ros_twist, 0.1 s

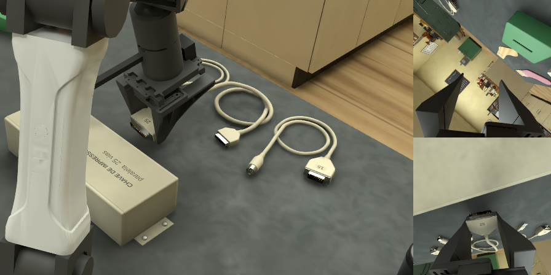R 347 -94 29, 26 3 -97, -1 100 3, 53. L 354 305 130, 91 -21 -37, -1 86 -52, 75. Camera -89 -643 574, 56 55 -62, 75 -65 10

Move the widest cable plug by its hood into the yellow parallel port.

right_twist: {linear: {x: 0.011, y: -0.012, z: 0.002}, angular: {x: -0.09, y: -0.04, z: 0.28}}
right_gripper: {position: 0.043}
left_twist: {linear: {x: 0.000, y: 0.000, z: 0.000}, angular: {x: 0.00, y: 0.00, z: 0.00}}
left_gripper: {position: 0.075}
